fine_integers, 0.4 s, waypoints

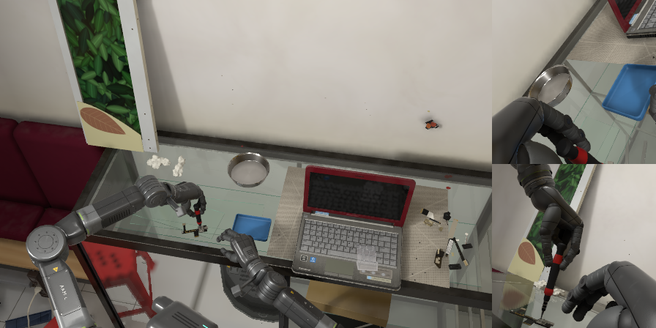R 501 56 51, 39 72 -57, 62 26 74, 20, tips 15 29 125, 24 64 126, 6 64 125, -10 40 66, -21 39 60. L 567 154 114, 3 -8 -100, -84 54 -7, 7, tips 16 -35 124, 27 -58 126, 6 -55 124, -10 -43 56, -22 -42 51. Camera -336 -265 1422, 64 18 -75, 21 -98 -5
50091,5624,5113,12348,24702,14432,1990,1483,2929,12461,2372,6423,12558,606,6415,12544,-1006,4019,6601,-2141,3910,5952,56700,15437,11403,14918,-27520,1275,654,1575,-3495,12430,2707,-5834,12623,583,-5465,12384,-1007,-4258,5587,-2178,-4175,5104

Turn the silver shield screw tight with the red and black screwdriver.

50094,5635,5079,12357,24701,14445,1959,1497,2933,12463,2368,6418,12559,686,6395,12518,-1011,4019,6661,-2066,3866,5959,56570,15221,11456,23071,-21508,1259,0,2148,-5493,11720,2024,-4076,11939,582,-5313,12311,-1010,-4252,5585,-2139,-4174,5105
